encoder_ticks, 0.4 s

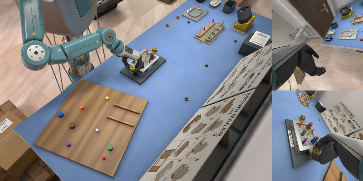R joints 22 56 -48 119 23 -60 48, 412 -245 64, 0 0 -100, 98 18 0, 16, tips 12 31 123, 25 62 124, 6 62 124. L joints 71 101 -76 123 56 -62 64, 378 498 248, 0 0 -100, -87 -50 0, 26, tips 15 -18 124, 15 -75 125, 7 -43 74. Torso joints 424. Base. Camera 592 -1006 858, -13 62 -78, 98 21 0
2296,2681,1505,3404,2313,1371,2594,16,12,31,123,25,62,124,6,62,124,2861,3192,1186,3450,2690,1342,2773,26,15,-18,124,15,-75,125,7,-43,74,424,0,0,2048

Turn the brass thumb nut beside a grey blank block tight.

2285,2658,1518,3413,2272,1316,2651,1,24,68,105,21,44,117,5,45,116,2860,3191,1186,3449,2690,1343,2772,26,15,-18,124,15,-75,125,7,-43,74,424,0,0,2048
